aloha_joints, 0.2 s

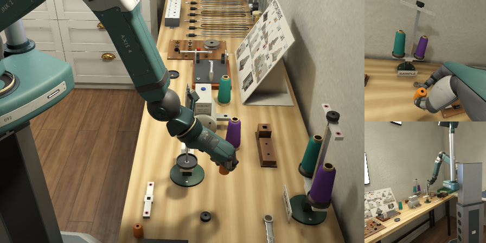R joints -24 45 114 -21 34, 571 264 159, 2 38 -93, 100 -4 1, 10, tips 15 29 124, 15 63 125, 6 45 63. Torso joints 762. Base. Camera 914 -401 848, -46 65 -60, 81 58 0
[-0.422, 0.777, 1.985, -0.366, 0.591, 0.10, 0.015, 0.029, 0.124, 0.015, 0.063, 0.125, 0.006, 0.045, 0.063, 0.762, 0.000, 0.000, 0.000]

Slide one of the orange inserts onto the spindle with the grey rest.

[-0.448, 0.622, 2.081, -0.299, 0.591, 0.00, 0.016, 0.041, 0.121, 0.017, 0.052, 0.122, 0.006, 0.044, 0.063, 0.762, 0.000, 0.000, 0.000]
